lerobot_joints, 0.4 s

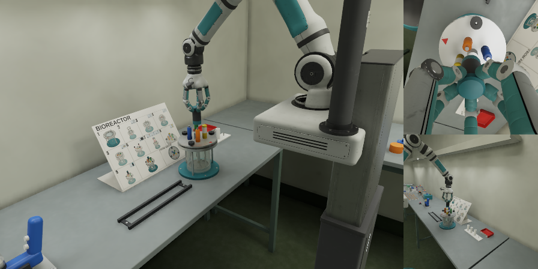R joints 0 24 110 0 46 28, 558 3 307, -1 0 -100, 88 -47 -1, 31, tips 0 -23 146, 23 -8 146, 14 19 146, -14 19 146, -22 -7 146. Torso joints 859. Base. Camera -220 911 673, 59 -71 -38, -78 -63 -4
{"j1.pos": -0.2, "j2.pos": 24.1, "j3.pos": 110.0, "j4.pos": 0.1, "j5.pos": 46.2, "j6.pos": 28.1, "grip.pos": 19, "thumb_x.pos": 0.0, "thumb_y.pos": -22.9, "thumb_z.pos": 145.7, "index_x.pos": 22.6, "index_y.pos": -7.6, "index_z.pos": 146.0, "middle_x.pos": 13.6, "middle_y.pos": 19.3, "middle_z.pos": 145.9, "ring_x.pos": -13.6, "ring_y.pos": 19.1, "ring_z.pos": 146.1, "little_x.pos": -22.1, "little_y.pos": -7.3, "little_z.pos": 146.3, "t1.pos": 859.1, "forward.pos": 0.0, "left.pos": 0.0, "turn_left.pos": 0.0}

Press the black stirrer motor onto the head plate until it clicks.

{"j1.pos": 0.1, "j2.pos": 27.0, "j3.pos": 109.7, "j4.pos": -0.1, "j5.pos": 43.3, "j6.pos": 28.0, "grip.pos": 10, "thumb_x.pos": 0.0, "thumb_y.pos": -3.3, "thumb_z.pos": 134.5, "index_x.pos": -5.3, "index_y.pos": 2.1, "index_z.pos": 128.5, "middle_x.pos": -2.5, "middle_y.pos": -4.7, "middle_z.pos": 127.9, "ring_x.pos": 3.0, "ring_y.pos": -4.6, "ring_z.pos": 128.6, "little_x.pos": 6.0, "little_y.pos": 2.6, "little_z.pos": 128.3, "t1.pos": 859.2, "forward.pos": 0.0, "left.pos": 0.0, "turn_left.pos": 0.0}
